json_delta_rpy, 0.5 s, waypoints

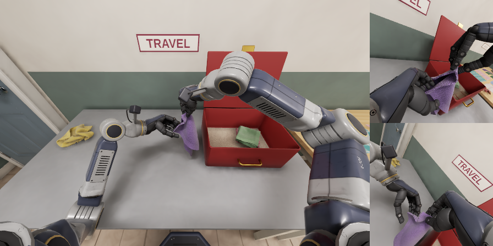R 489 -5 1122, 14 10 -98, 81 56 18, 1, tips 14 36 125, 21 51 126, 3 53 126, -13 47 121, -28 49 110. L 481 32 1032, -14 -85 -50, -99 16 0, 36, tips 15 -21 124, 21 -72 125, 4 -73 125, -12 -73 121, -27 -75 109. Base. Head 0 42. Camera 117 0 1404, 74 0 -67, 0 -100 0

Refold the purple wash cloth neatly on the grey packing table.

{"right": {"position": {"x": 0.0, "y": -0.2, "z": 0.1}, "grip": 0.00, "thumb": {"thumb_x": 4.4, "thumb_y": 31.4, "thumb_z": -14.2}, "index": {"index_x": -2.4, "index_y": -18.3, "index_z": -8.5}, "middle": {"middle_x": 1.6, "middle_y": -10.0, "middle_z": -5.7}, "ring": {"ring_x": 0.1, "ring_y": 0.1, "ring_z": 0.8}, "little": {"little_x": 0.1, "little_y": 0.0, "little_z": 0.0}}, "left": {"position": {"x": -0.9, "y": -0.9, "z": -0.6}, "grip": 0.28, "thumb": {"thumb_x": 0.0, "thumb_y": -5.0, "thumb_z": 0.0}, "index": {"index_x": 0.0, "index_y": 5.0, "index_z": 0.0}, "middle": {"middle_x": 0.0, "middle_y": 5.0, "middle_z": 0.0}, "ring": {"ring_x": 0.0, "ring_y": 4.0, "ring_z": 0.0}, "little": {"little_x": 0.0, "little_y": 5.0, "little_z": 0.0}}, "base": {"forward": 0.0, "left": 0.1, "turn_left": 0.0}}
